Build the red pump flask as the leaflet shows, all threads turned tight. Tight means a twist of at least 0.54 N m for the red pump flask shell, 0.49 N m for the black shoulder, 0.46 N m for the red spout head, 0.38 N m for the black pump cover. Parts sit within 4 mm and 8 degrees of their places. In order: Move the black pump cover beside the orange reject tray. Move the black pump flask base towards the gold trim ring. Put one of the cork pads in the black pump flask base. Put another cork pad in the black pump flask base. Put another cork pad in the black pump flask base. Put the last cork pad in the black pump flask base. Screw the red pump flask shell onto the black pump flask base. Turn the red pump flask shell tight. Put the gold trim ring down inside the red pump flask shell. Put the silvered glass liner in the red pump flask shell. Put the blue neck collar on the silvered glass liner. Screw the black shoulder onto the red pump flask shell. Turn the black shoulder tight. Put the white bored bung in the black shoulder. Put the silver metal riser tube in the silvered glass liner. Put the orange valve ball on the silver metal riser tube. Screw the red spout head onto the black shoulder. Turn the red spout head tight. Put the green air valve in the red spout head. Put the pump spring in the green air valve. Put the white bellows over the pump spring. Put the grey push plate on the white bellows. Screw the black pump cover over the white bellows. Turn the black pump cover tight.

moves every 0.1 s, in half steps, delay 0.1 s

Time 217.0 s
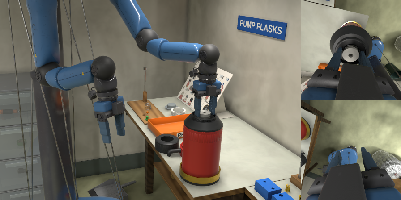C519 R472625493514599490444500417060e405586550 L552623547500600500406500466055e496561603

hold
L497496501
L496492502
L497486501
L499480502
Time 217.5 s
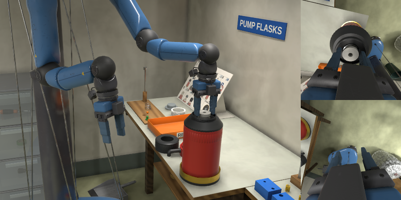C519 R472625493514599490444500417060e405586550 L552621547500600500406500466055e495562603

L500484500
hold
hold
L500500500500500500460
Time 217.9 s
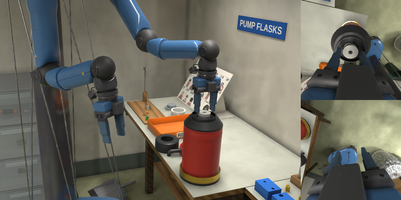C519 R472625493514599490444500417060e405586550 L552619547500600500406500466055e495562603

L499498502500500500460
L499498502500500500460
L500500500500500500462
hold
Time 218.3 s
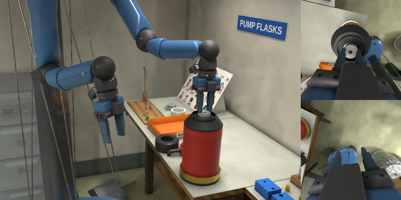C519 R472625494514599490444500417060e405586550 L552619547500600500406500466015e495562603

hold
hold
hold
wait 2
L499504502
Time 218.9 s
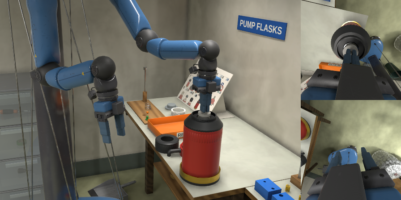C519 R472625493514599490444500417060e405586550 L552619547500600500406500466005e495562603

L499514502
L500522500
L498520499
L497526501
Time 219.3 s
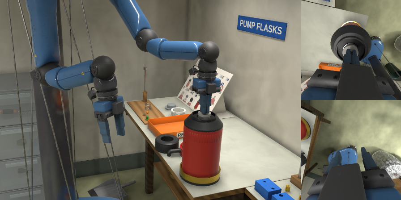C519 R471624494514598490444500417060e405586550 L552621547501600500406500466005e495562603

L500528500
L499532502
L499534502
L499534502
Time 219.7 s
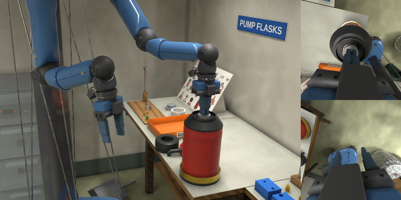C519 R471624494514598490444500417060e405586550 L552623547501600500406500466005e495561603

L499534502
L499538502
L501540503
L501544503
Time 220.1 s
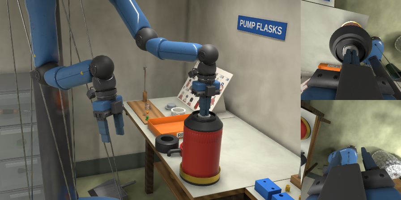C519 R471624494514598490444500417060e405586550 L552623547501600500406500466005e496561602

hold
L499546502
hold
hold
L498522503
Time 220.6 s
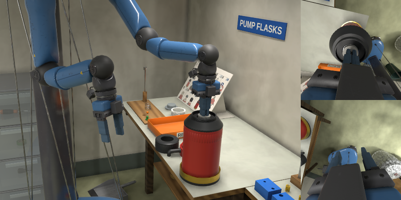C519 R471624494514598490444500417060e405586550 L552623547500600500406500466005e496560602

L499498506
L499474516500496500500
L501456533498492499504
L494466567497486498500
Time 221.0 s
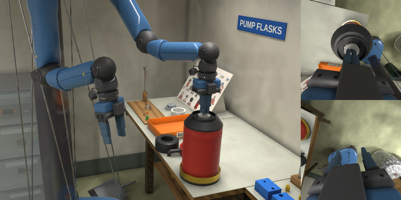C519 R473625493514599490444500417060e405586550 L552618550500600500407500463005e494564606

L491484595497480498505
L492498608497476498500
L498504607497474498500
L499506605498476499500
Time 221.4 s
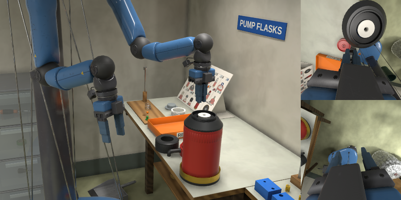C519 R471624494514598490444500417060e405586550 L550616572503600497415500448010e487575620

L498504602498476499505
L497504604498476499500
L494502605497476498503
L493502606497476498500
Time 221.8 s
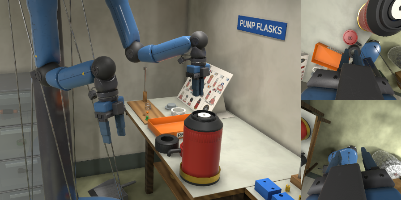C519 R472625493514599490444500417060e405586550 L550617595505600495425500433018e479581633

L495502607498476499503
L496502606499472497500
L497504604499470497500
L497504604499468497500
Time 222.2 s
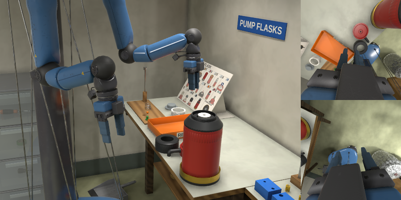C519 R472625494514599490444500417060e405586550 L549618621508600494443499418021e471584641

L499502605499466497505
L498502607500466496500
L496502606500466496500
L496502606500466496500
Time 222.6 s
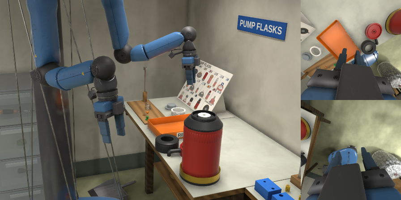C519 R472625493514599490444500417060e405586550 L548618641512599495463500407026e465585646

L498502607500466496505
L498502607499466497500
L498502607499466497500
L498502607500466496500
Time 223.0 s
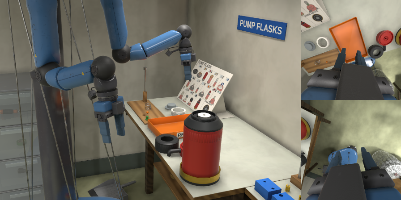C519 R472625493514599490444500417060e405586550 L547618665515599497488499401031e464585649

L498502607500466496505
L498502607502470497500
L498502607502472497503
L498502607502472497500
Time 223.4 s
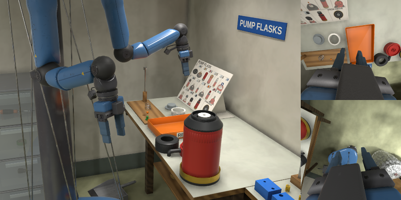C519 R472625494514599490444500417060e405586550 L546619688518598501512499401039e466584654

L497502608502472497500
L497500608503472495500
L498500607503474495505
L498502607502474497500
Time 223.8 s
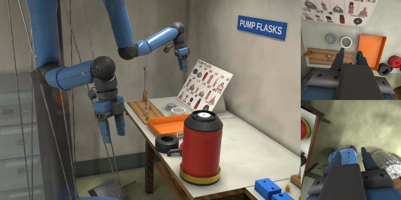C519 R472625494514599490444500417060e405586550 L545619712521598506532499405044e471582661

L497502608502472497503
L497500608504472498500
L495500603504474498500
L496500582502478497500
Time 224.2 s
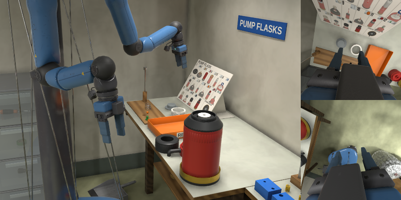C519 R472625494514599490444500417060e405586550 L544620735521597512551500414047e477578672

L498500560502484497500
L500500531501492498500
L499498509
hold
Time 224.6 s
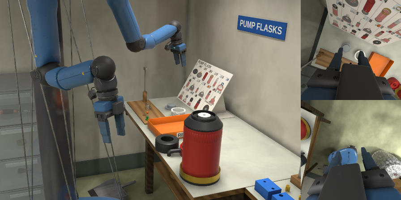C519 R472624494514599490444500417060e405586550 L543620743521597514557499418047e478576677

hold
L501500498
hold
hold
L503500499
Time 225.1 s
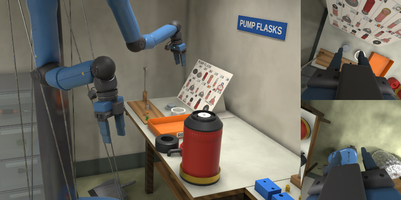C519 R472625494514599490444500417060e405586550 L544620743521597514557499418047e478576676

hold
hold
hold
B498499505
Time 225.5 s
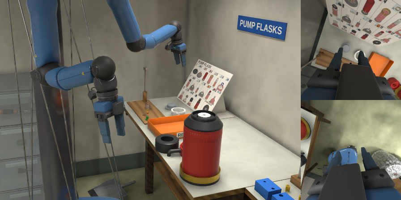C519 R472625494514599490444500417060e405586550 L544620743521597514557499418047e479576676

B494495518
B487489536
B482484550
B479482558
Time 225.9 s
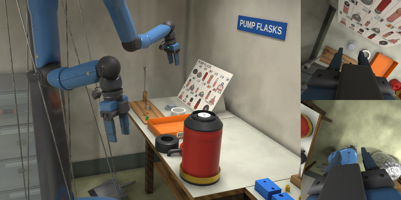C519 R477625498514599492452500412060e404586548 L525620754519597516565500424047e465576681

B479482558
B482484552
B487488538
B494494520
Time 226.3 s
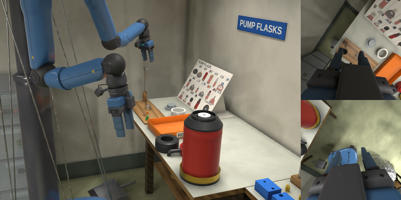C519 R481624507516598494466500406060e403586544 L488619766518597519576499435047e443576685

hold
hold
L503504502
hold
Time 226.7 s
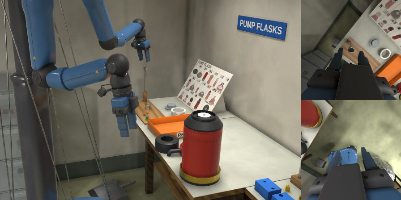C519 R484625507516599494467500406060e403586544 L489620767517597519576499435047e442576685

hold
hold
hold
hold
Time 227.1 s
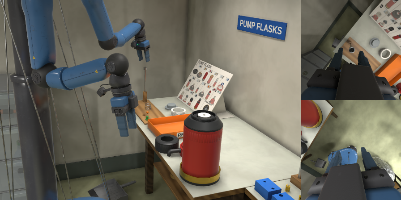C519 R482624507516599494467500406060e403586544 L487620767517597519576499435047e442576686

hold
L502504501
L503518499
L507534497
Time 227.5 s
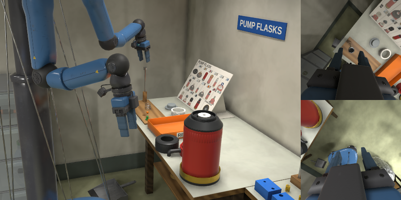C519 R483625507516599494467500406060e403586544 L489623767517597519576499435047e442576685

L508540495502500501500
L505540496
L504538498
L500534500
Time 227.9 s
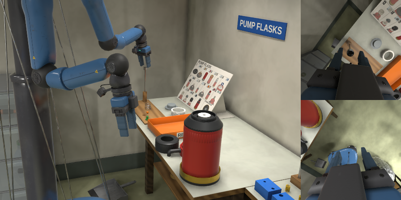C519 R483625507516599494467500406060e403586544 L490630766516597520576500435047e442577684

L499520502
hold
hold
L499498497500500500460
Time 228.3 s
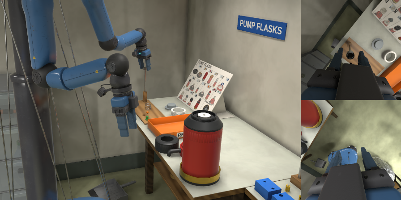C519 R483625507516599494467500406060e403586544 L489633766517597520576500435047e442577684

L501498498500500500460
L500498500500500500460
hold
L500500500500500500468
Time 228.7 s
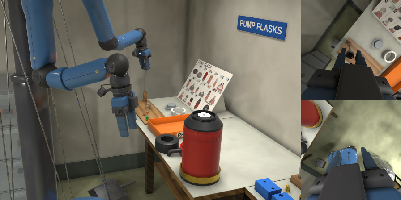C519 R483625507516599494467500406060e403586544 L490633766516597520576500435022e442577684

hold
hold
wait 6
L497500501
hold
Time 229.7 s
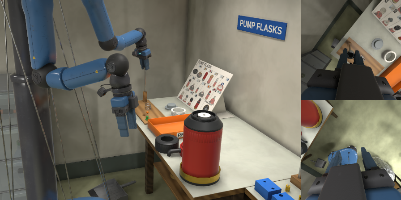C519 R483625507516599494467500406060e403586544 L489633766517597520576500435022e442577684

hold
hold
L499476502
L499450502
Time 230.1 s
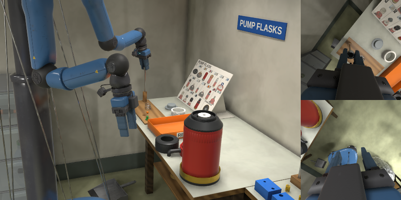C519 R483625507516599494467500406060e403586544 L489631766517597520576500435022e442577684

L500434500
L501430498
L504428493500502500500
L511432483501504498500
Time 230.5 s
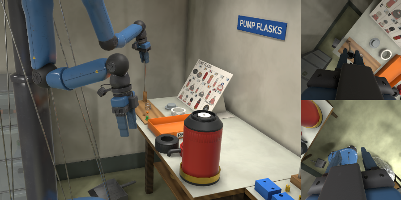C519 R483625507516599494467500406060e403586544 L490616766517597520576500435022e443576685

L525442459502510497500
L538454434503516492500
L546460422504518490500
L548460422504518493500
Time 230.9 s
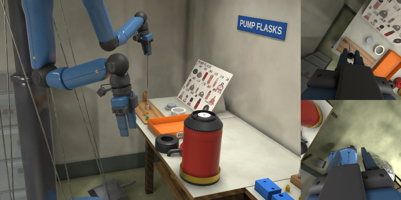C519 R483625507516599494467500406060e403586544 L496606756522595520570499429022e443579679

L548460422504520493500
L548462422503520492500
L548460422504518490500
L548460422504518490500
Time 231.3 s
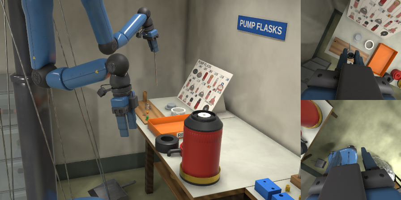C519 R483625507516599494467500406060e403586544 L508596736531593520558498419022e443581672

L548460422503520492500
L547462421503520492500
L547462421505520491500
L547460421505520491500
